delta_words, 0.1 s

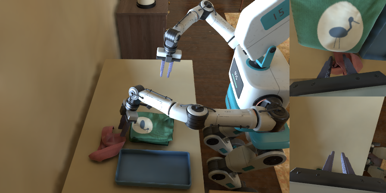R 75 887 1034, -14 99 1, 99 14 -8, 28. L -167 999 725, -37 91 -17, 27 -7 -96, 42. Base. Camera 1790, -3 72 70, 100 5 0

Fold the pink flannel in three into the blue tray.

R right 0 L right 2 down 12 away 3 B500500500
